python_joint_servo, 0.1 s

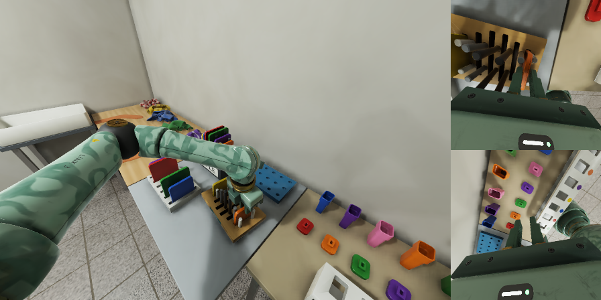R joints 137 60 -109 111 -110 118 -94, 450 -304 284, 0 -1 -100, -98 -21 0, 18. L joints 101 29 -100 107 107 -87 70, 486 80 91, 10 -9 -99, -57 -82 2, 16. Torso joints 259. Base. Head 21 35. Camera 182 32 531, 76 30 -57, 36 -93 0
right.servo_j([2.389, 1.050, -1.903, 1.932, -1.913, 2.059, -1.633])
right.gripper.move(0.018)
left.servo_j([1.757, 0.514, -1.753, 1.864, 1.870, -1.524, 1.221])
left.gripper.move(0.016)
torso.move(0.259)
base.move(0.000, 0.000, 0.000)
head.move(0.373, 0.607)

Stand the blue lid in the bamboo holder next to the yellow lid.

left.servo_j([1.809, 0.521, -1.741, 1.876, 1.935, -1.555, 1.237])
